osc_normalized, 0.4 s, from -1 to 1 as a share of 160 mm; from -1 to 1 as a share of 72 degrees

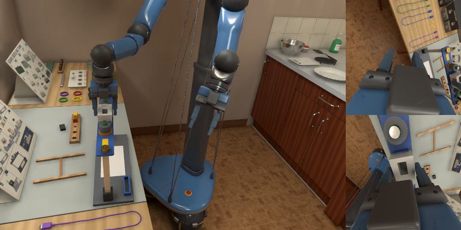R 639 85 280, 0 -1 -100, 83 -56 0, 62. L 540 465 363, 56 14 -81, 47 -87 18, 51. Base. Camera 1109 849 813, -64 -57 -52, -70 71 8

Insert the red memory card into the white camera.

[0.034, -0.219, 0.332, -0.003, 0.005, -0.095, 0.54, 0.000, 0.000, 0.000, 0.000, 0.000, 0.000, -0.09, 0.000, 0.000, 0.000]
